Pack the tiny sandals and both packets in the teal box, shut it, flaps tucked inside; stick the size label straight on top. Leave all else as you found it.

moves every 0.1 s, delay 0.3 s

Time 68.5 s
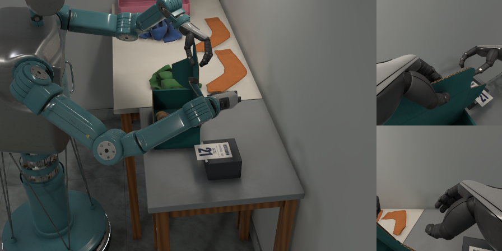C537 R528724577487540591599500514040t515520624i521574625m504574625e443736531 L509708608495579439400499507014t515468624i521439625m504438625e444711683

Lt500492498i500505498m500502499
Lt501489497i499507498
Lt499505502i500495502m500499501
Lt500506502i500496501
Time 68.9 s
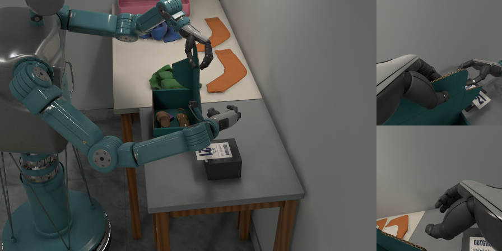C537 R528732576489531595599500511040t515520624i521574625m504574625e440741532 L509708607496579439400500507009t516465623i521442624m504439624e444711682

R498501497500502500500 L500501498500502500500t500502501i500499500m500499501
R496500493500503500500 L500501496500503500500t501491497i500506498m500503499
L500500496t502481493i500512496m500507497
R499500498 L500499498500501500500t499500502i500500502m500503501
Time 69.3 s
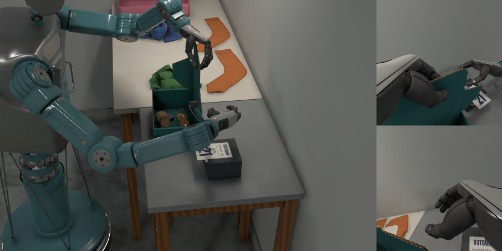C537 R528732576490531594599500511040t515520624i521574625m504574625e440741531 L509708607496579439400500507009t515465623i521441624m504440625e444711682

Lt499507503i500494502m500502502
Lt499508502m500501502
Lm500504500
L500500500t500497499i500502499m500501499
